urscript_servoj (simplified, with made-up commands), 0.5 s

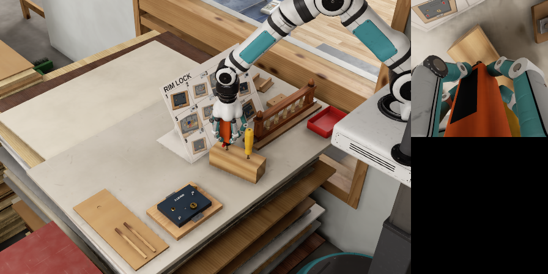R joints -33 40 101 1 40 -161, 509 297 141, -3 0 -100, -97 -23 3, 47, tips 0 -30 147, 28 -9 147, 19 27 147, -19 26 147, -27 -9 147. Torso joints 885. Base. Camera -427 1341 1303, 54 -54 -64, -71 -71 0
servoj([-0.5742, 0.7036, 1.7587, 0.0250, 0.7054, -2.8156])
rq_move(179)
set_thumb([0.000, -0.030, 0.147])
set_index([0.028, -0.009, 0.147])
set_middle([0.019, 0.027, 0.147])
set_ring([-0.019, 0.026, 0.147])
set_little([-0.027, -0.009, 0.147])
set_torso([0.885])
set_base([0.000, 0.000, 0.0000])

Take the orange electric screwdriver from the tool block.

servoj([-0.5742, 0.7031, 1.7602, 0.0252, 0.7043, -2.8156])
rq_move(214)
set_thumb([0.000, -0.002, 0.132])
set_index([-0.006, 0.001, 0.125])
set_middle([-0.002, -0.005, 0.126])
set_ring([0.002, -0.004, 0.126])
set_little([0.005, 0.002, 0.125])
set_base([0.000, 0.000, -0.0001])
